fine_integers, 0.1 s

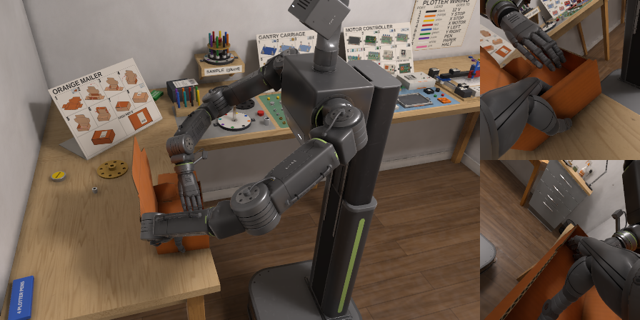R 446 6 903, 0 0 -100, -10 100 0, 81, tips 13 -31 89, 18 110 90, 3 111 91, -11 111 87, -26 105 71. L 498 134 868, -23 6 -97, 20 98 1, 24, tips 12 -21 104, 18 -57 105, 3 -57 105, -11 -58 102, -24 -60 92. Base. Camera 522 986 1769, -18 -80 -57, -98 22 1
44602,643,90255,-1548,31369,-33,8060,1284,-3099,8918,1755,11025,8985,309,11073,9095,-1070,11088,8747,-2558,10464,7053,49751,13359,86764,-2900,-28883,-476,2384,1213,-2082,10402,1759,-5723,10515,336,-5729,10508,-1053,-5765,10189,-2351,-5965,9189,0,0,0

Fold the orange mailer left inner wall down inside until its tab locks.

44103,633,90196,-1547,31374,-44,8060,1301,-3166,8863,1745,10973,9013,313,11089,9087,-1059,11145,8804,-2554,10543,6940,49627,13463,86267,-2871,-28737,-492,2383,1225,-2086,10400,1754,-5699,10534,291,-5805,10483,-1071,-5804,10177,-2313,-5991,9189,2,8,0
